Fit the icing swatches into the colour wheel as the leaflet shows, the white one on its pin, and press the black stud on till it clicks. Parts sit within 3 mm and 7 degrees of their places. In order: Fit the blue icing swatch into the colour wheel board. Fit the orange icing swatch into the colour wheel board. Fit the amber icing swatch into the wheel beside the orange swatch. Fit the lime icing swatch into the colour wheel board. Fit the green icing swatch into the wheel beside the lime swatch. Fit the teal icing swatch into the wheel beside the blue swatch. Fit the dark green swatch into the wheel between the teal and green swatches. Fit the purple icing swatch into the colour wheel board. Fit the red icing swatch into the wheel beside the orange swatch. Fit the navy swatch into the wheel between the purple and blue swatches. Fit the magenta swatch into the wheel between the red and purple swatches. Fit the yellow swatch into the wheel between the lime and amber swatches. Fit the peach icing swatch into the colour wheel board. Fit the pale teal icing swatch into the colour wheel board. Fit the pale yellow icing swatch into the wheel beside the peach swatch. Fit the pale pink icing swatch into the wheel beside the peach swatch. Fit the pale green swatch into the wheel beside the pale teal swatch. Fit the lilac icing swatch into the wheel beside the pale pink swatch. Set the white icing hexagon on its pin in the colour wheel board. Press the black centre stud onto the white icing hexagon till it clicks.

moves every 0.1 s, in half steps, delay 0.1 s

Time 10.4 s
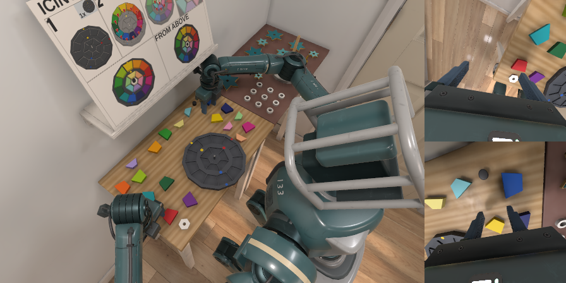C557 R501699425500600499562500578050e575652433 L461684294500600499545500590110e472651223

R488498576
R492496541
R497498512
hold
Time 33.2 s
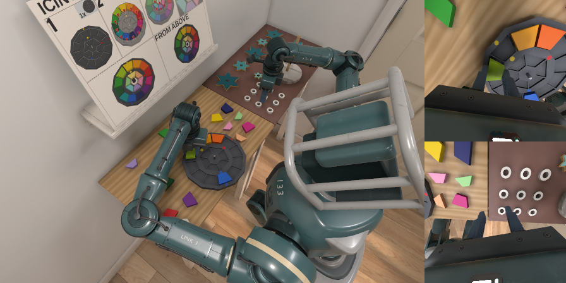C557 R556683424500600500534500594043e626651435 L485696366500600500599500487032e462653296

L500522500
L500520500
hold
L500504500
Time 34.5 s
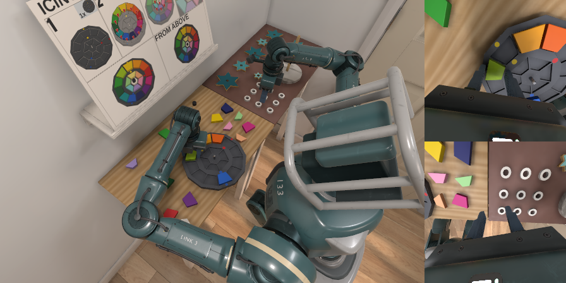C557 R556683424500600500534500594043e626651435 L485699366500600500599500487043e462655296

L474484529500464500500
L454494549500442500500e513486529
L440504562502426499500
L431508568502420499500
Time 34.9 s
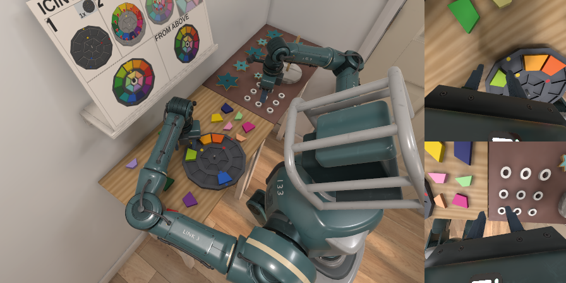C557 R556683424500600500534500594043e626651435 L478697374500600500598500519050e464653300

L428510569500420500500
L431508566500424500500
L439506555500436500500
L458502538501456502500
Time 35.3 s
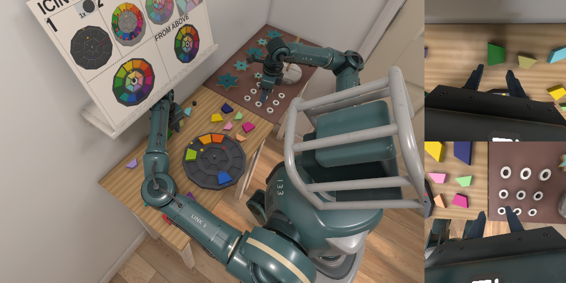C557 R556683424500600500534500594043e626651435 L463699388501600499572500570050e471652313

L481500517501480502500
L495500504
L498500501503500501500
hold
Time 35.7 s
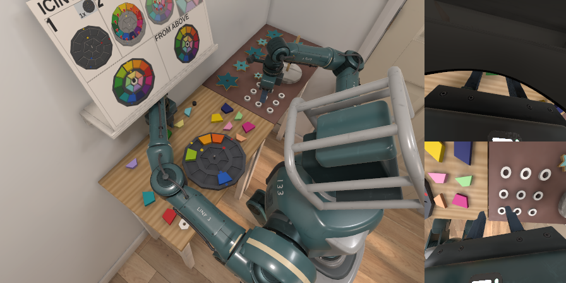C557 R556683424500600500534500594043e626651435 L459699392500600500561500579050e476652319

hold
L498514501
L497524499500500500496
L498522501
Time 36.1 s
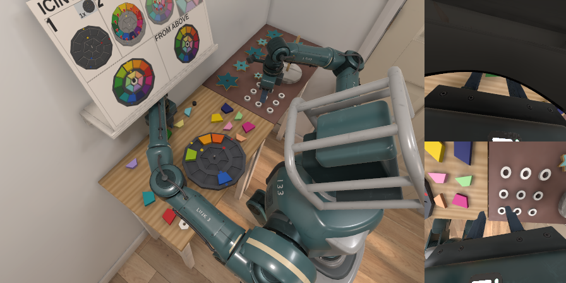C557 R556683424500600500534500594043e626651435 L459701392500600500561500579050e475652319

L498514501500500500480
hold
hold
L500500500
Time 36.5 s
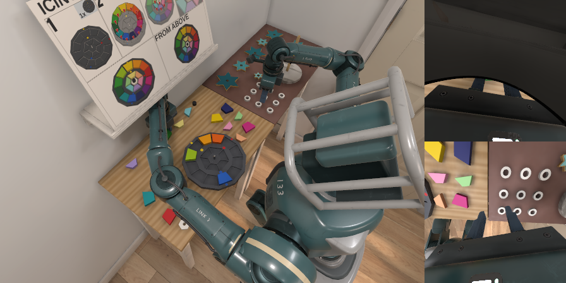C557 R556683424500600500534500594043e626651435 L459703392500600500561500579033e475654319

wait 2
L500490500
L502480495
L515480474500508500500e474488461
L529490446500516500500
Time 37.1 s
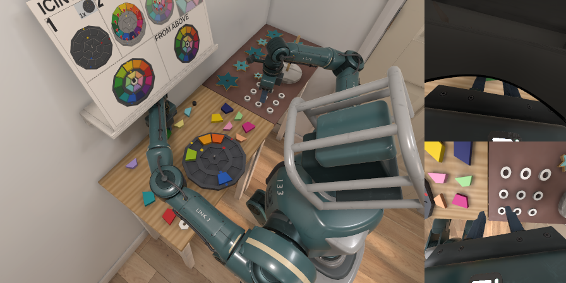C557 R556683424500600500534500594043e626651435 L459701391500600500561500579032e475653318

L541492420501524502500
L554490408500528500500
L563480406500532500500
L566474412500534500500e472494427
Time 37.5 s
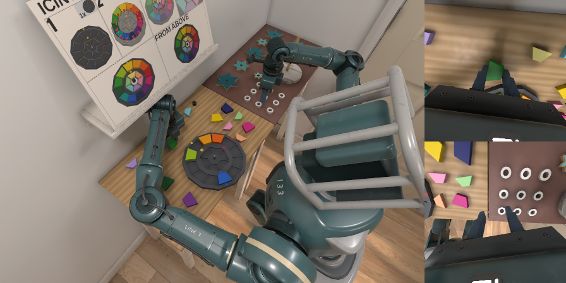C557 R556683424500600500534500594043e626651435 L467699376499600501573500568032e464654301

L564478423497534499500e482488445
L561488440497532499500
L553502457497528499500
L541508469497522499500
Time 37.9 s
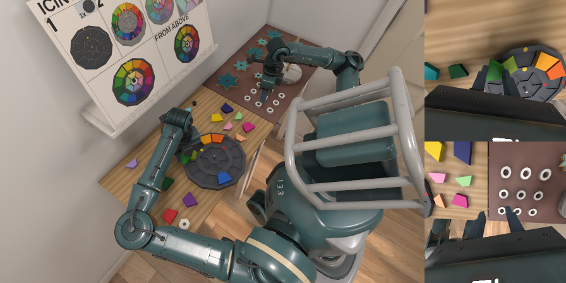C557 R556683424500600500534500594043e626651435 L481694360499600501588500548032e460652289

L523508483497514497500
hold
hold
hold
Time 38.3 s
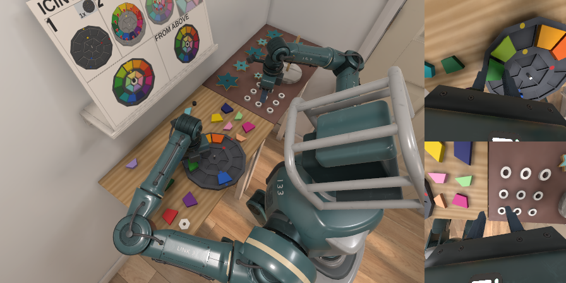C557 R556683424500600500534500594043e626651435 L487696356500600500593500538032e459653287

L500510500
L500520500
L498522501
L498518501
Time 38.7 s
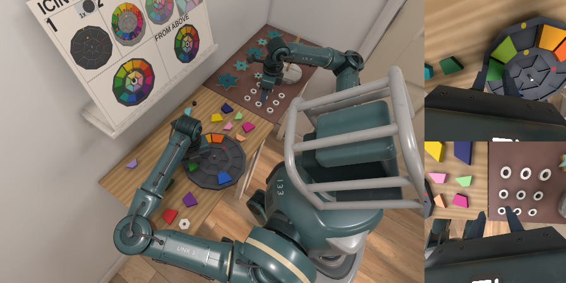C557 R556683424500600500534500594043e626651435 L487698356500600500592500538032e459655287

L500510500
L500504500
hold
hold
L500502500500500500511
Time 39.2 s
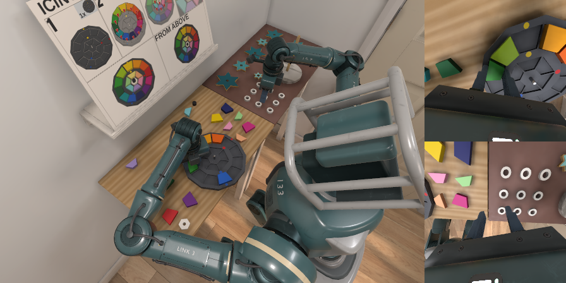C557 R556683424500600500534500594043e626651435 L486700356500600500592500538032e459656287

hold
hold
hold
L500494500
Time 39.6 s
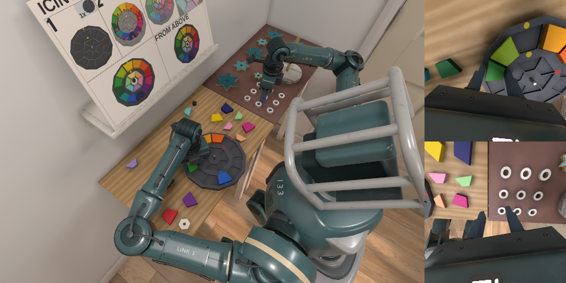C557 R556683424500600500534500594043e626651435 L486700356500600500593500538043e459656287

L500482500
L490476491501500502507
L472478477500502500500
L452484460500504500500
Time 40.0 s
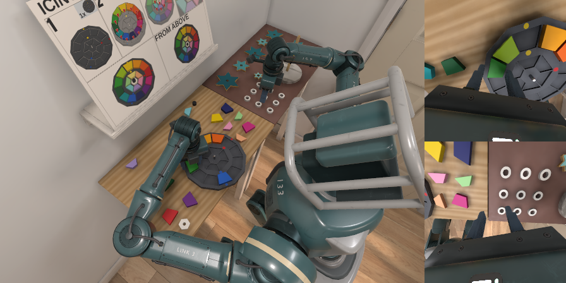C557 R556683425500600500534500594043e626651435 L485697354500600500593500538050e459655286

L437490447500504500500
L428496440500504500500
L422502436500506500500e496500421
L421506434500506500500e501500423
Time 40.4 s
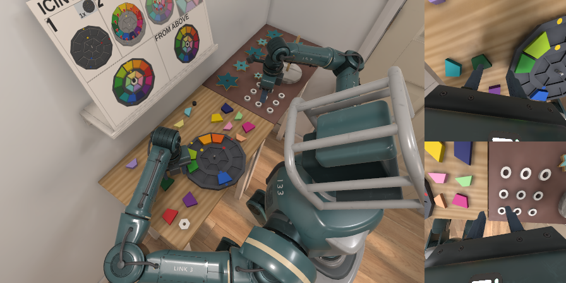C557 R556683424500600500534500594043e626651435 L471695343500600500594500535050e457655272

L426508437500506500500e504502430
L434512446498504501500e506502445
L445510454499504503500
L465506470
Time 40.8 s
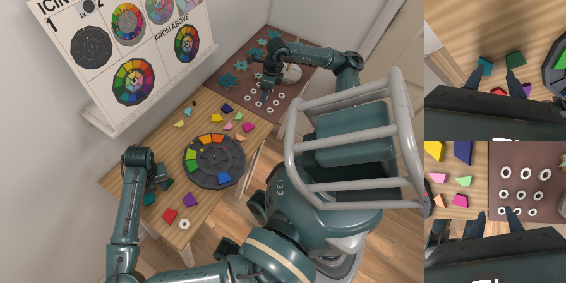C557 R556683424500600500534500594043e626651435 L455697330500600500595500531050e458655257

L485504487
hold
hold
hold
L500516500
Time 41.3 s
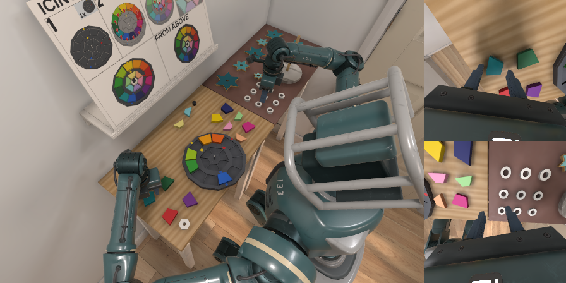C557 R556683424500600500534500594043e626651435 L452698327500600500595500530050e459655253

L497532499500500500496
L497530499
L500518500500500500480
hold
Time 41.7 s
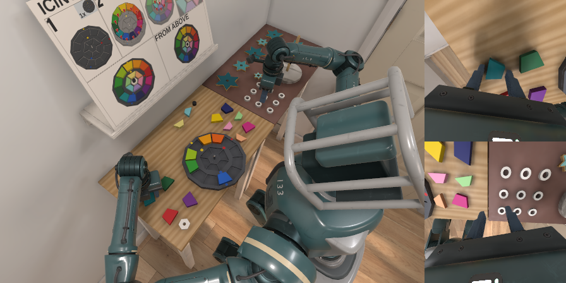C557 R556683424500600500534500594043e626651435 L452702327500600500595500530046e459657253

L500500500
hold
hold
L500488500
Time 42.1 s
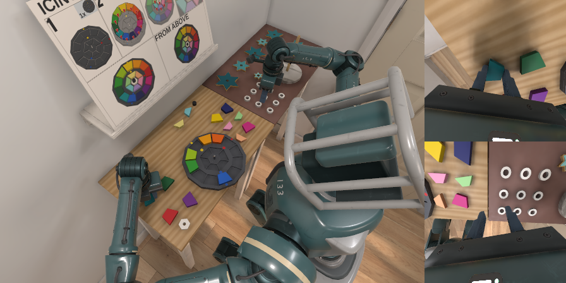C557 R556683424500600500534500594043e626651435 L452703327500600500595500530032e459657253

L504476500500496500497
L528472509500482500500
L557474516499464498500
L583476524499448498500
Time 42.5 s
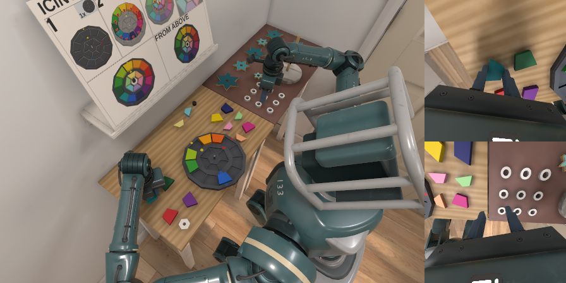C557 R556683424500600500534500594043e626651435 L456699328500600500592500539032e459656254

L599482531500436500500
L612488536500428500500e496484554
L619492537501426497500
L617498536501428497500
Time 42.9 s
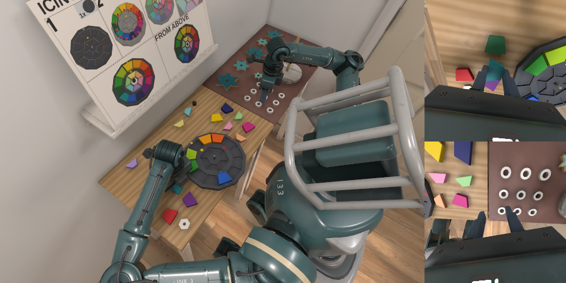C557 R556683424500600500534500594043e626651435 L478695335499600500563501578032e457654263

L608502535499430498500
L592504529499440498500
L571506523501454497500
L539504513501474497500
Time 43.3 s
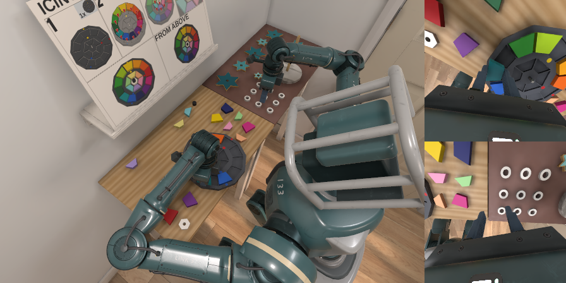C557 R556683424500600500534500594043e626651435 L500695342499600499520501598032e458652280

L512502503
hold
hold
L500508500
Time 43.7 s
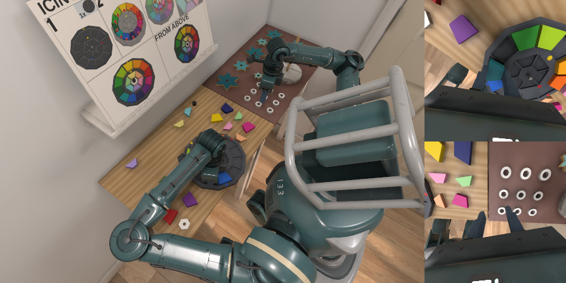C557 R556683424500600500534500594043e626651435 L503696343500600500513500599032e459652284

L500518500
L500522500
L500518500
L500510500
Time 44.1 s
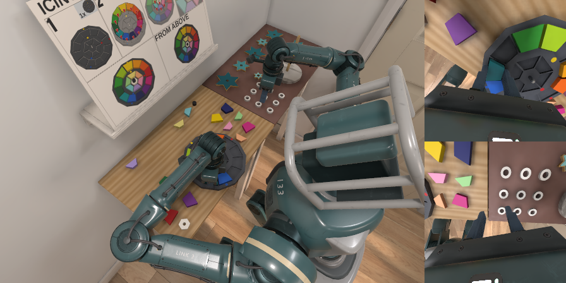C557 R556683424500600500534500594043e626651435 L503699343500600500513500599032e459654283

L500504500
hold
hold
L500502500500500500511
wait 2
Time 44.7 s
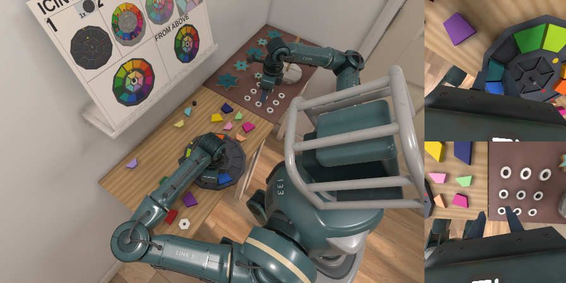C557 R556683424500600500534500594043e626651435 L503700343500600500513500599033e458654283

hold
L500494500
L500482500
L482476499500486500507
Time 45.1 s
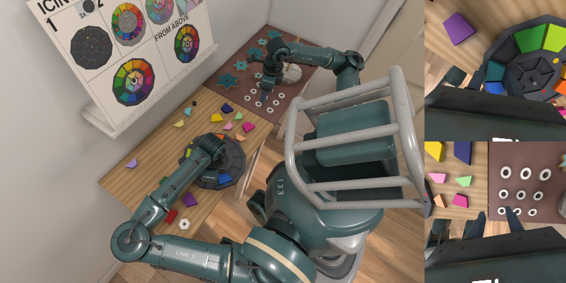C557 R556683424500600500534500594043e626651435 L503700343500600500513500599043e458654283

L453478499500464500500
L426486496500442500500
L405494494500426500500
L394500492500416500500
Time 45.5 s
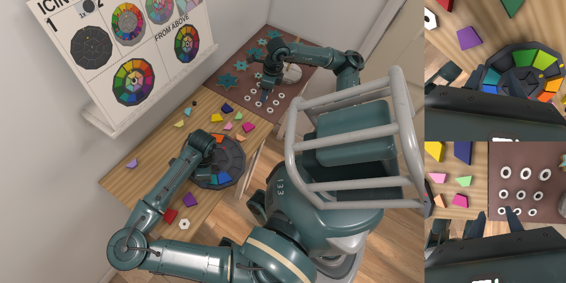C557 R556683424500600500534500594043e626651435 L494695342500600500488500599050e458652278

L394506492500416500500e499494452
L402508495500422500500
L418508497501434502500
L444508496501454502500
